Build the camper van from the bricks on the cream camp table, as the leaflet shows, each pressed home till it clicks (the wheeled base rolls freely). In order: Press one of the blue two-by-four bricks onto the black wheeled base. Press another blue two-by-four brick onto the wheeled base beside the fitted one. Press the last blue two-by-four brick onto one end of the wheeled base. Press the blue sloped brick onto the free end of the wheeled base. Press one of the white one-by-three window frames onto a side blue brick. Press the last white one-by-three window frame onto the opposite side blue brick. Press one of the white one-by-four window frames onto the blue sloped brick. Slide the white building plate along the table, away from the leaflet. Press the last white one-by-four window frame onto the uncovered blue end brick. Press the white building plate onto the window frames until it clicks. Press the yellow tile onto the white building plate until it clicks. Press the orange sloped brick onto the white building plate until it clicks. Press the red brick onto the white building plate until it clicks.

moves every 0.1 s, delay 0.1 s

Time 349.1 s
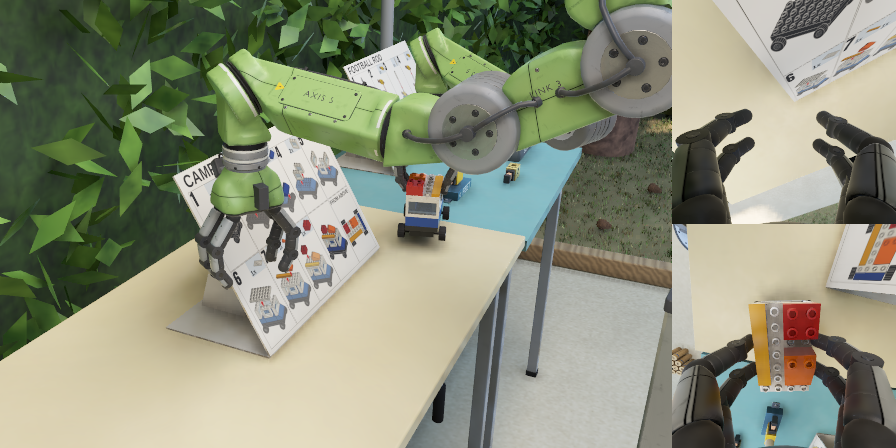C524 R546626588500600500402500520058t519463646i518537646m482537646r482463647e598577532 L472615479499600502584500555071t518543646i518457645m482457645r482543645e541553443

R491498444
R486500445
R484501447
R482501447
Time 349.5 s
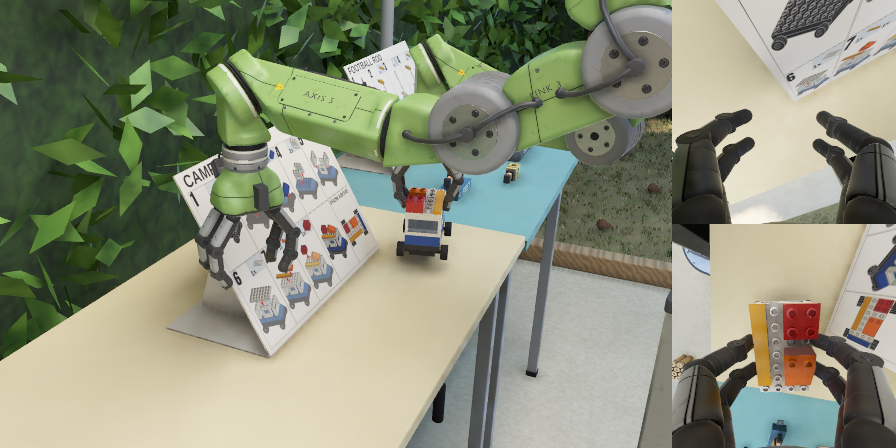C524 R543625565500600501402500520058t519463646i518537646m482537646r482463647e605578522 L472615479499600502584500555071t518543646i518457645m482457645r482543645e541553443

R480502447
R480504448
R479504448
R479505451
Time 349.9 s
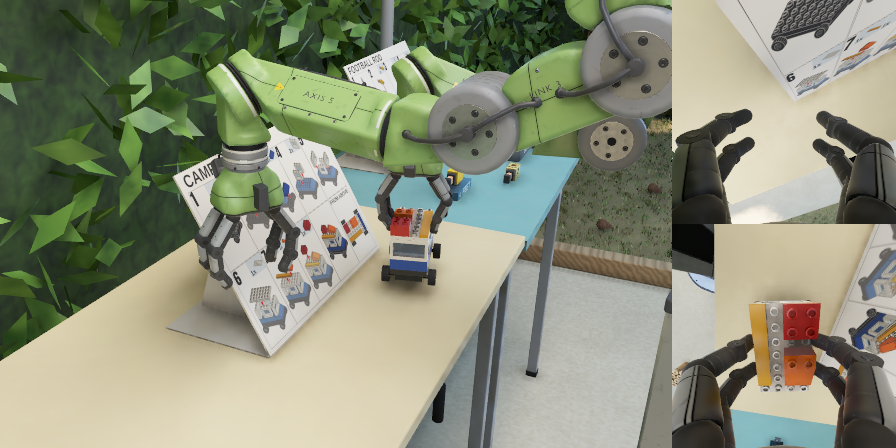C524 R534626542501600501402500520058t519463646i518537646m482537646r482463647e606579519 L472615479499600502584500555071t518543646i518457645m482457645r482543645e541553443

R481505456
R484504464
R489504473
R492502482
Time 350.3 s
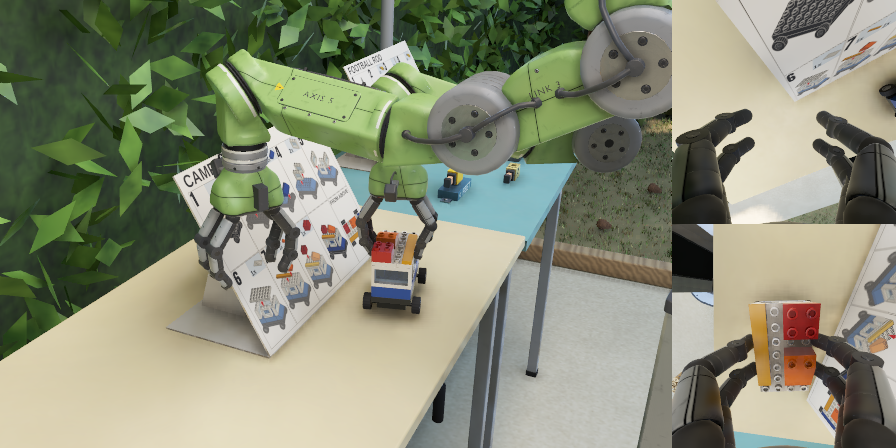C524 R526629524501600501402501520058t519463646i518537646m482537646r482463647e601579518 L472615479499600502584500555071t518543646i518457645m482457645r482543645e541553443

R495502488
R498502493
R500502498
R501502500
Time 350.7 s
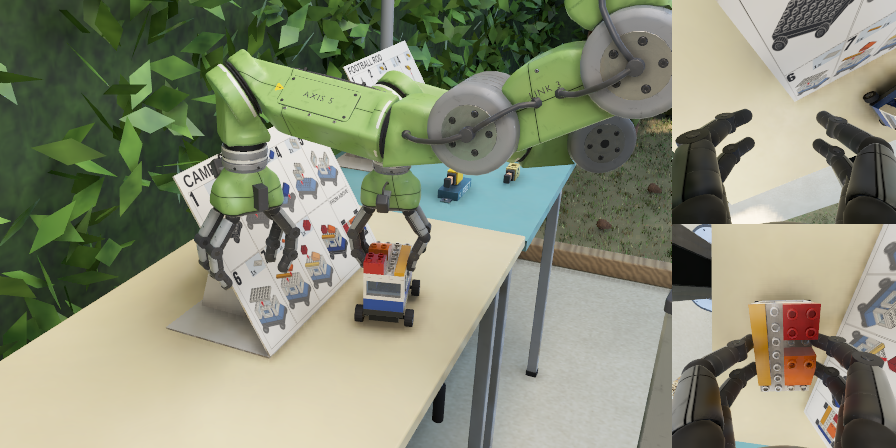C524 R523630518501600500402501520058t519463646i518537646m482537646r482463647e599579518 L472615479499600502584500555071t518543646i518457645m482457645r482543645e541553443

hold
hold
R500501501
hold
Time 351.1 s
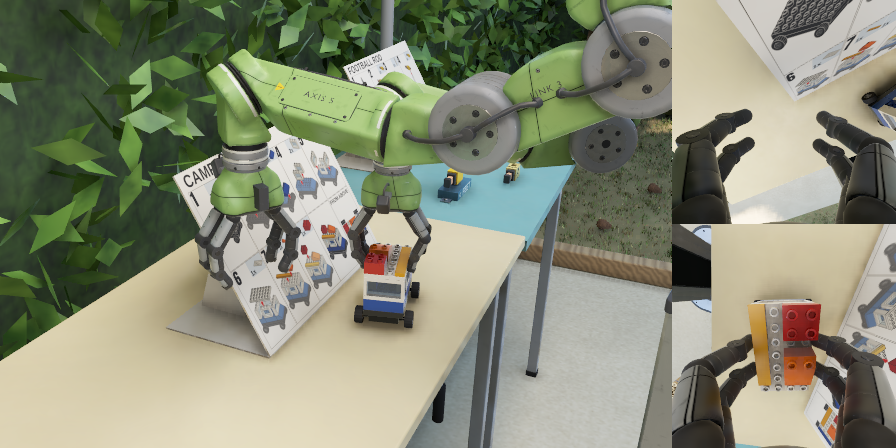C524 R523631518500600500402500520058t519463646i518537646m482537646r482463647e599579518 L472615479499600502584500555071t518543646i518457645m482457645r482543645e541553443

hold
hold
R501502500t500511498i500484497m500485497r500516497
Rt500504500i500495500m500495500r500505500
